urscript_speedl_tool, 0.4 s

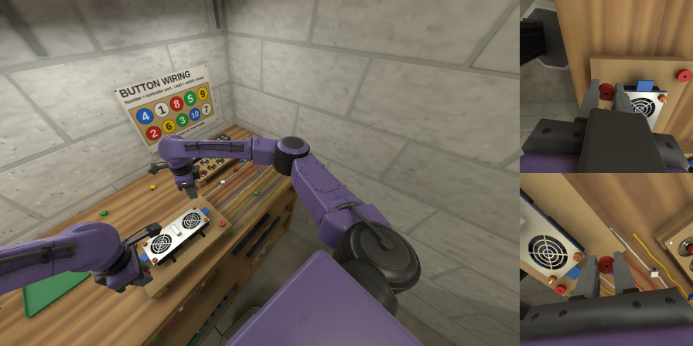R -250 520 396, 0 100 0, -29 0 96, 24. L -309 521 121, 0 100 0, -62 0 79, 23. Base. Camera 630, 0 72 69, 100 0 0

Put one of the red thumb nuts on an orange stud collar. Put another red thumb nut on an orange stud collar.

speedl(in_tool([0.018, -0.090, -0.001, 0.01, -0.01, -0.39]), a=5) # right
rq_move(255) # right
speedl(in_tool([-0.048, 0.073, 0.000, 0.01, 0.00, -0.20]), a=5) # left
rq_move(254) # left
set_base([0.000, 0.000, 0.000])
